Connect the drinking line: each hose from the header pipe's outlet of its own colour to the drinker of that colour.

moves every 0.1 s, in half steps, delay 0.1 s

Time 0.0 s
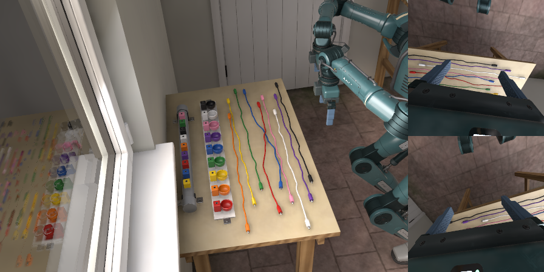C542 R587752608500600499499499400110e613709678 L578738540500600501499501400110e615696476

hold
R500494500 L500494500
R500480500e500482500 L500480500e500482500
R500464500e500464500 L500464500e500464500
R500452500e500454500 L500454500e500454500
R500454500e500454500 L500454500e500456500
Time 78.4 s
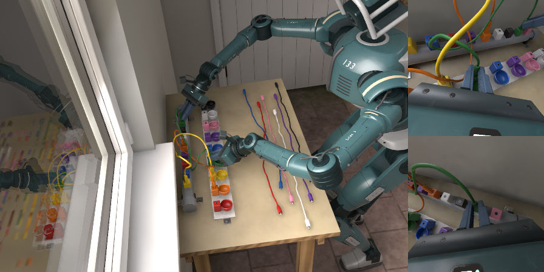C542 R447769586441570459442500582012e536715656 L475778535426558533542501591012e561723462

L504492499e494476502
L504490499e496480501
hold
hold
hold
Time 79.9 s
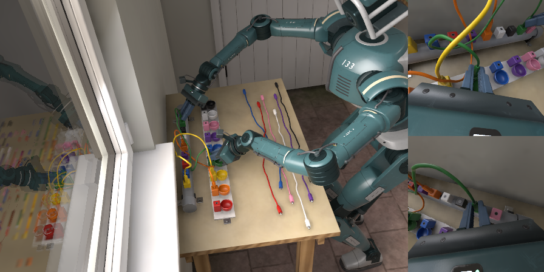C542 R447769586442570459442500582012e536715656 L474778535428562532541501591012e559721463

hold
hold
hold
hold
hold
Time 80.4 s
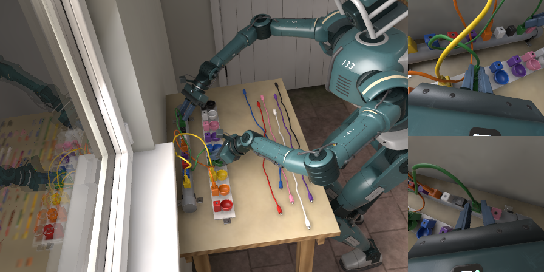C542 R447769587442570459442500582024e536715657 L474778535428562532541501591019e559721463

hold
hold
R505494503 L509490495
R514482510 L522476489
R532470524502500499500 L538464480498500499500
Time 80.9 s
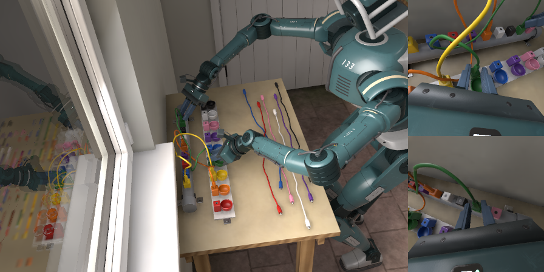C542 R449767587442570459442500582024e537714659 L476775534428562532541501591024e561719461

R554462540505498496500 L554458473494502495500
R572466551511494495500 L559466467487506491500
R585478558517490493500 L552480465481510485500
R590490560520488490500e527488540 L545494463475512480500e515442487
R587496557522488489500e545476551 L539504463473514479500
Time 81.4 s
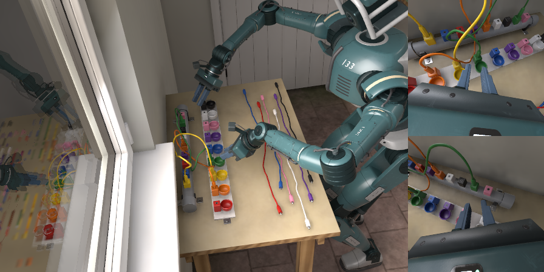C542 R468760601448577464437494578024e548707675 L490768526437572528547508588024e568708453

R579500547524486489500 L534508462472514477500
R566506532528484487500 L534510462472514477500
R554512519531482484500 L534508460472514477500
R548514514531482484500 L534506460473514479500
R547512511531482484500 L534506462473514479500
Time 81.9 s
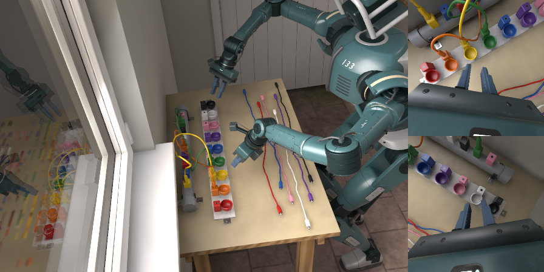C542 R485762609461590479426483565024e552702680 L500770516456589514561518577024e570700452

R547514511531482484500 L534506462472514477500
R545512511531482486500 L532504461472514477500
R546512513533482486500e485480479 L533504458471514480500
R545510511531482486500e485478477 L534504460471514480500
R545510511531482486500 L534504462473514479500
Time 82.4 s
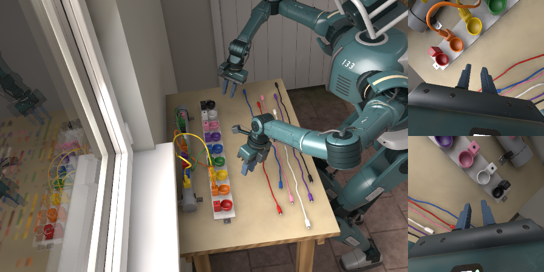C542 R497765612475597501414477545024e549698676 L509771505476597495575522563024e569695454

R546512513531482486500 L534502460472512477500
R544510514531484486500 L533502458472512477500e491482513
R543508512531484484500 L533502458473514479500
R543508512531482484500 L534500460473514479500
R543508512531482486500 L534500460473514479500
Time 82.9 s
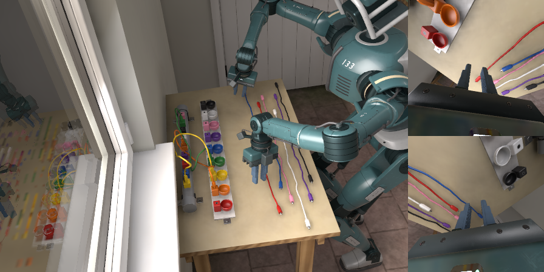C542 R509767616485595527405479524024e545695669 L519771495494596472586519547024e568692456

R546508513531482486500 L532500461471514480500
R543506512531484486500 L532498461473514479500
R543506512531484486500 L533498458472514477500
R541508510531482486500 L532500461473514479500
R539510511531482484500e480494454 L529502464473514479500
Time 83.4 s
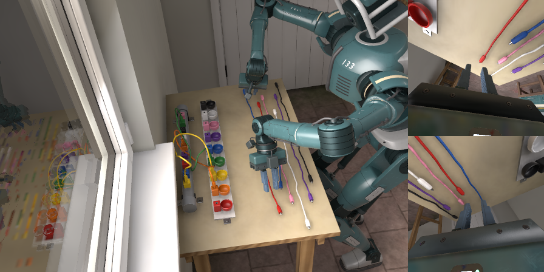C542 R521770619490585552401487502024e539694659 L528771484507585448594511531024e565690459

R533516511529484487500e479500452 L524510468473512479500
R524526509529484487500e477516453 L518522476473512481500
R514530506522488489500 L510528486478510484500
R503524503515492493500 L505524494486506490500
R501514502508496498500 L501514498494502495500
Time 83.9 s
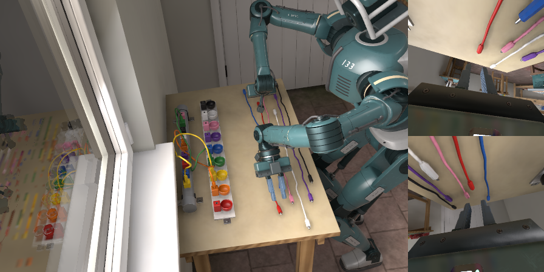C542 R527776621491572569401498488024e534697648 L532776479514571431598501520024e559693466

R500508500504498499500 L499508498497502497500
hold
L500502500500500500500
L500500500
hold
hold
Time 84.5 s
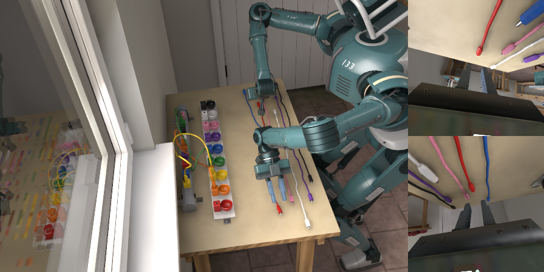C542 R527777621490571570401499487024e534698647 L532777478514570430598500520024e558694466

R500514500 L501514502
R500536500 L501534502e488514510
R500548500 L501546502e488526508
R500544500 L499544502e493540498
R500534500 L501534502e496540495
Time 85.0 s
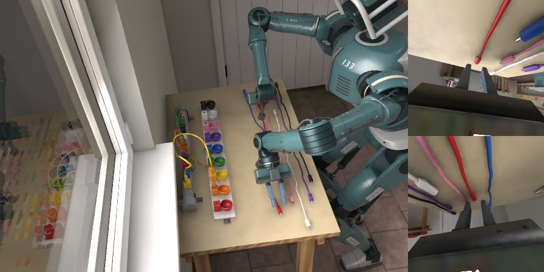C542 R527785621491571570401499487024e533703645 L532785479514570430598499520024e556700467

R500522500 L500522500
R500512500 L500512500
R500504500
hold
R500502500500500500476 L500500500502500499477
hold
